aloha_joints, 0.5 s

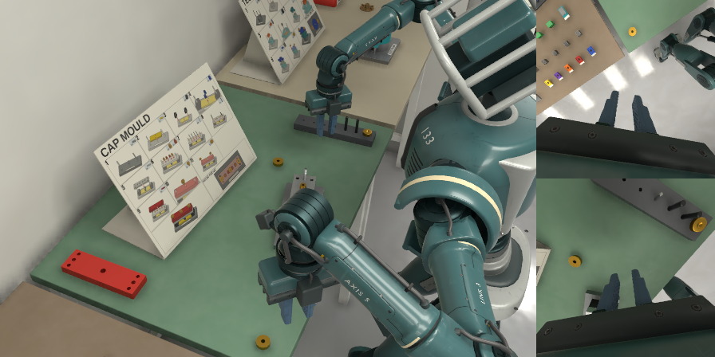R joints 111 51 -117 117 -83 75 -70, 401 -210 109, 0 1 -100, -74 -67 0, 22. L joints 72 112 -40 117 113 -116 -33, 220 479 301, 0 0 -100, -72 -70 0, 24. Torso joints 400. Base. Camera 61 967 1046, 29 -68 -68, -92 -40 1
[1.258, 1.956, -0.699, 2.036, 1.971, -2.017, -0.576, 0.22, 1.937, 0.891, -2.039, 2.048, -1.441, 1.305, -1.226, 0.20, 0.400, 0.000, 0.000, 0.000]

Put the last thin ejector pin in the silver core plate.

[1.257, 1.955, -0.698, 2.034, 1.970, -2.019, -0.576, 0.22, 1.964, 1.176, -2.120, 1.953, -1.501, 1.344, -1.847, 0.20, 0.400, 0.000, 0.000, 0.000]
